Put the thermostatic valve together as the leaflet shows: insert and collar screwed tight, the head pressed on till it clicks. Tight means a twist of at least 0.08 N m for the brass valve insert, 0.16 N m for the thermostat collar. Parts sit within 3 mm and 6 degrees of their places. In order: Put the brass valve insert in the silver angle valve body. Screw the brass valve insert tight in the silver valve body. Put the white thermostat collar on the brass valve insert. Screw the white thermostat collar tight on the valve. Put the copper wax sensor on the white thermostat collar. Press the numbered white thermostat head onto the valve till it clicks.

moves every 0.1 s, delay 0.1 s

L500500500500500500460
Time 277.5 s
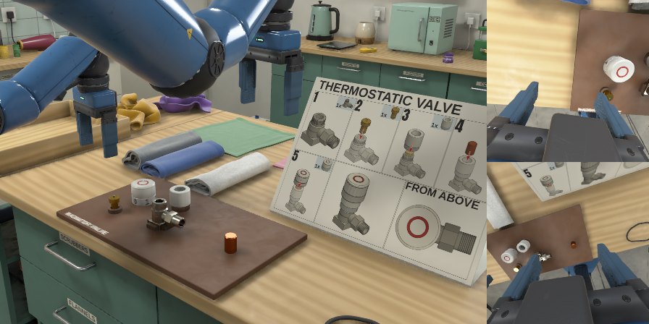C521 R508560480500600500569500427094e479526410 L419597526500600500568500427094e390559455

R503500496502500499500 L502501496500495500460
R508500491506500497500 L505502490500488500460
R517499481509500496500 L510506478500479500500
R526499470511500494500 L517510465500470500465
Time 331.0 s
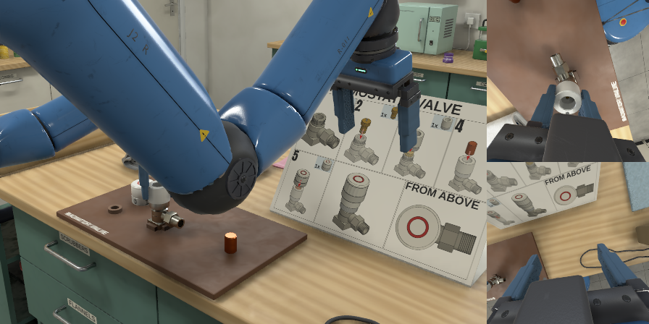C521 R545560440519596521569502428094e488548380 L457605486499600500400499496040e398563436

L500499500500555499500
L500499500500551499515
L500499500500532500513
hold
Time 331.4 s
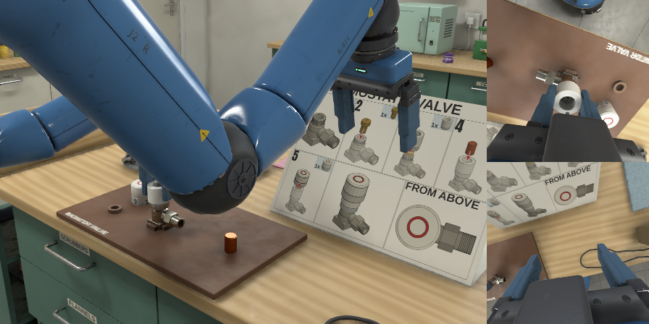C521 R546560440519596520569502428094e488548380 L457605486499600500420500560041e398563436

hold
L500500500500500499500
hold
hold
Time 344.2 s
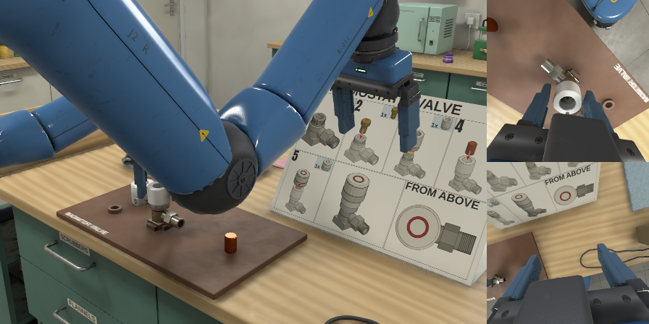C521 R546560440519596520569502428094e488548380 L457606487500600500401500513055e397563436

hold
hold
L500491500500493500500
L500483500500484500500
L500481500500475500500
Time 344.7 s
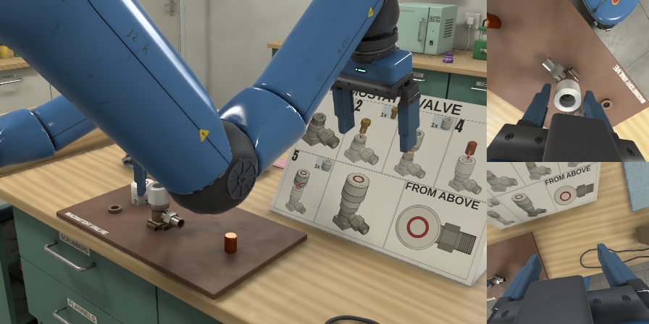C521 R545560440519596521569502428094e488548380 L457602487500600500400500502055e398563436

L501485499500468500495
L506491496500465500500
L512497490500464500500
L524500482500464500500
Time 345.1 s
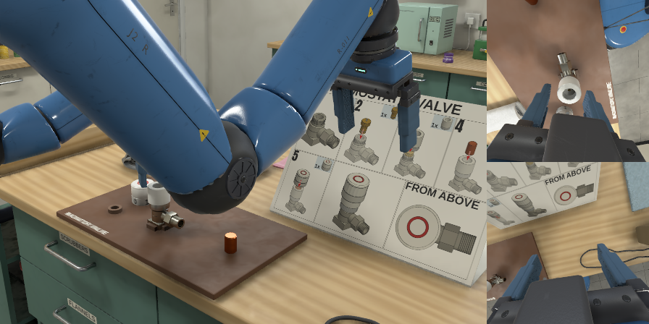C521 R545560440519596520569502428094e488548380 L460598484500600500412500452052e400562437

L536501474500465500496
L543504469500465500500
L546508467500464500500
L544511468500464499500
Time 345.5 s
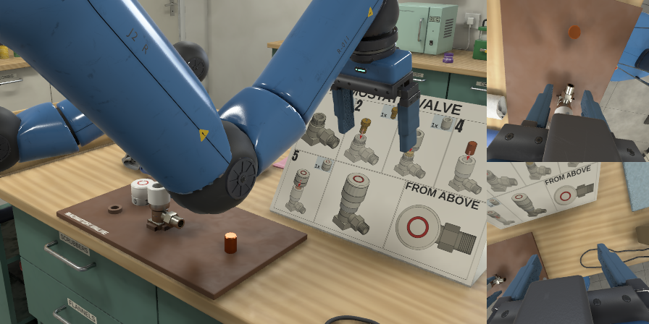C521 R546560440519596520569502428094e488548380 L478600472499600501450500414048e409559435

L539512472499465499500
L528510480499472499500
L517506487500480499500
L508502494500489499500
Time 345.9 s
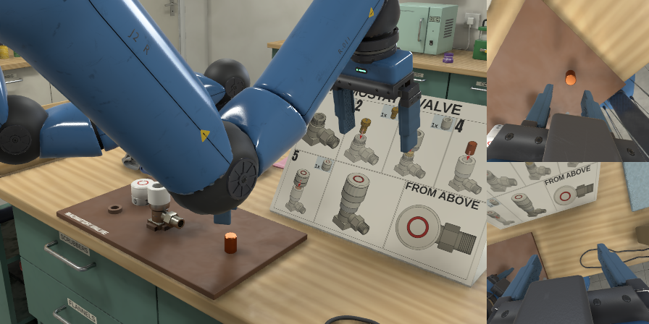C521 R546560440519596521569502428094e488548380 L491605463500600500490500400048e417556434

hold
hold
L499500500500500500500
hold
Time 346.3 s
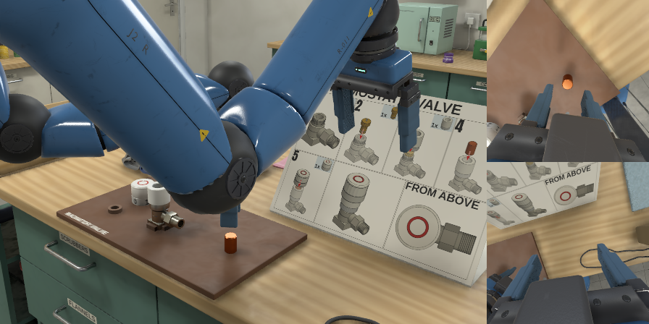C521 R545560440519596521569502428094e488548380 L492605462500600500493500400048e418556434

L500502500
L500509500
L500517500
L500521500
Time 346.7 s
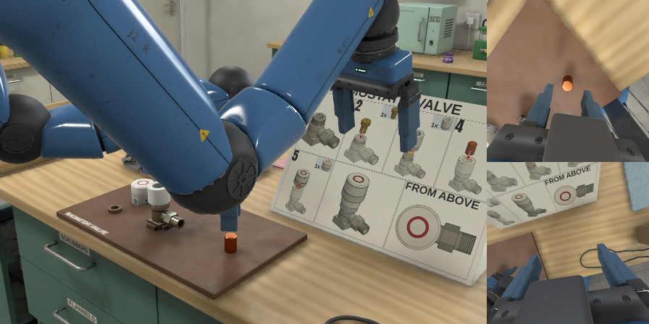C521 R546560440519596521569502428094e488548380 L492609462500600500493500400048e417556433

L500520500
L499515500
L499509500
L500504500
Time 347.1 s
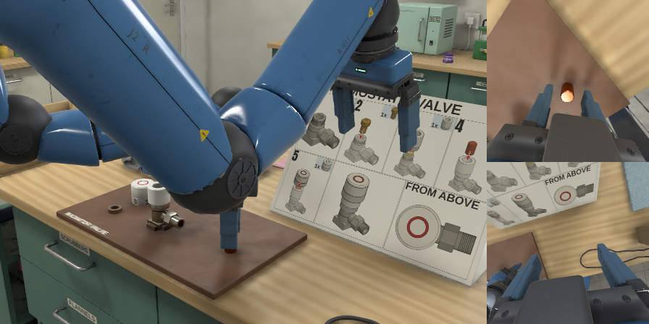C521 R546560440519596521569502428094e488548380 L492616462500600500493500400048e417556433

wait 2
L500500500500500500460
L500500500500500500460
L500499500500500500460
hold
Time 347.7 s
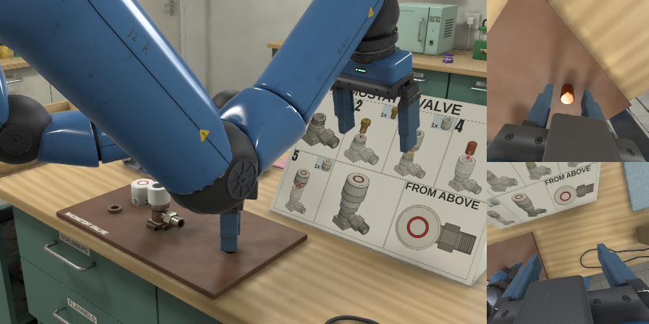C521 R546560440519596521569502428094e488548380 L492616462500600500493500400046e417556433

L499500500500500500462
hold
hold
hold
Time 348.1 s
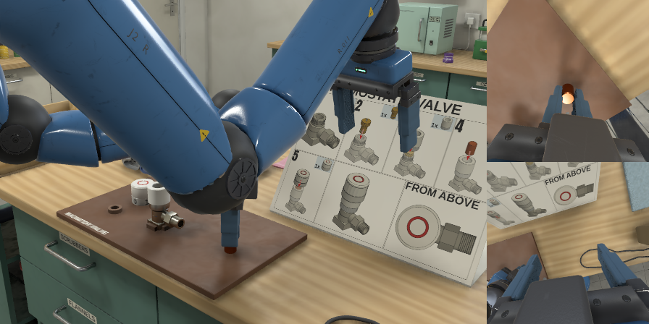C521 R546560440519596521569502428094e488548380 L492616462500600500493500400020e417556433

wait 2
R500497500 L500498499
R500491500e500492500 L500492499e500492500
R500485500e499485499 L500485500e500484500
R499484500e499484499 L500483500e500482500
R499490499e499490499 L499489500e500488500
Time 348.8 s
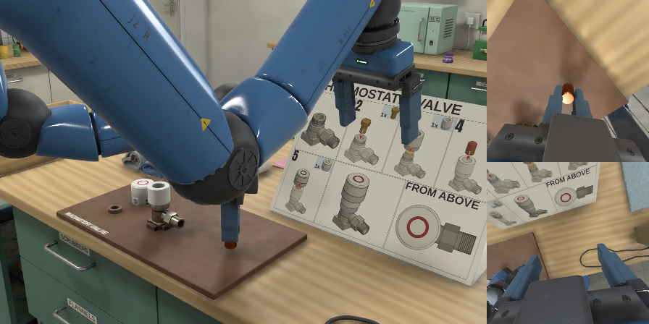C521 R546555440519596521569502428094e488543380 L492612462500600500493500400020e417551433

hold
L500499500
hold
hold
